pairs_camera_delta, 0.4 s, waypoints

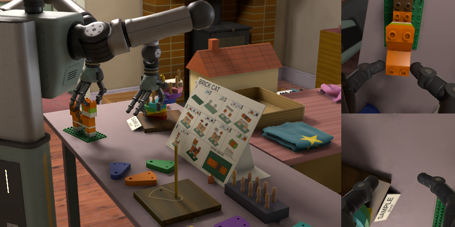R -75 -16 1992, 0 95 32, -73 22 -65, 54, tips 0 -37 145, 23 103 129, 0 35 146, -23 102 129. L -318 -48 2002, -6 95 31, 75 -16 64, 33, tips 0 26 143, 23 -79 145, 0 -25 146, -23 -83 143. Base. Camera 757, -1 -95 -32

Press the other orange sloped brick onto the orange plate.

R: position x=+0 y=+0 z=+0 grip=+1 thumb thumb_x=+0 thumb_y=+0 thumb_z=+0 index index_x=+0 index_y=+0 index_z=+0 middle middle_x=+0 middle_y=+1 middle_z=+0 ring ring_x=+0 ring_y=+0 ring_z=+0 | L: position x=-15 y=-35 z=-12 grip=+39 thumb thumb_x=+0 thumb_y=+21 thumb_z=+2 index index_x=+0 index_y=-22 index_z=-14 middle middle_x=+0 middle_y=-20 middle_z=+1 ring ring_x=+0 ring_y=-18 ring_z=-13 | base forward=+0 left=+0 turn_left=+0.0
